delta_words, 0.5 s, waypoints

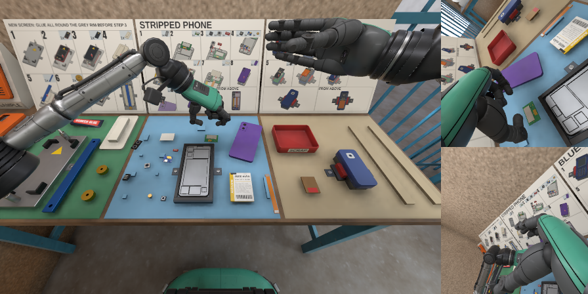R 99 83 299, -100 2 0, 1 10 100, 96, tips 15 -12 123, 21 106 124, 4 106 125, -13 107 122, -28 104 102. L -32 326 358, 1 99 10, -100 0 7, 22, tips 16 -21 107, 17 -72 108, 6 -43 74, -10 -40 66, -22 -39 59. Base. Head 0 38. Camera 1220, 0 76 64, 100 0 0

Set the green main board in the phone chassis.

R right 0 L right 2 down 61 away 21 tipnear 6 close 3t500498499i500501500m500499501r500501500l501500501 B500500500
